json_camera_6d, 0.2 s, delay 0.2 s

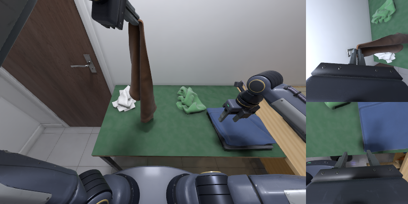R 360 82 536, -1 65 76, 100 0 2, 60. L -54 -237 320, 34 -17 92, -22 94 25, 3. Base. Head 0 49. Camera 1461, 0 -66 -75
{"right": {"position": [0.360, 0.082, 0.536], "rotation": [-0.011, -0.761, 0.649, 1.000, -0.002, 0.015], "gripper": 0.060}, "left": {"position": [-0.054, -0.237, 0.320], "rotation": [0.913, 0.291, -0.287, -0.220, 0.942, 0.254], "gripper": 0.003}, "base": [0.000, 0.000, 0.000], "head": [0.000, 0.851]}

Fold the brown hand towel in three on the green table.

{"right": {"position": [0.351, 0.078, 0.530], "rotation": [-0.167, -0.793, 0.586, 0.982, -0.080, 0.171], "gripper": 0.060}, "left": {"position": [-0.059, -0.230, 0.311], "rotation": [0.953, 0.046, -0.300, -0.016, 0.995, 0.100], "gripper": 0.001}, "base": [0.000, 0.000, 0.000], "head": [-0.001, 0.851]}
